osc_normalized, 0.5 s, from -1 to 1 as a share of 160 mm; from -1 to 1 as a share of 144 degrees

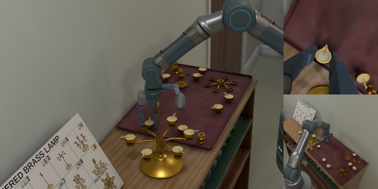R 675 26 879, 1 0 -100, -100 -2 -1, 40. Base. Camera 515 1593 1961, 11 -85 -51, -99 -9 -6

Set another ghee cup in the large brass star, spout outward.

[0.006, 0.109, 0.442, 0.000, -0.001, 0.030, 0.33, 0.000, 0.000, 0.000]
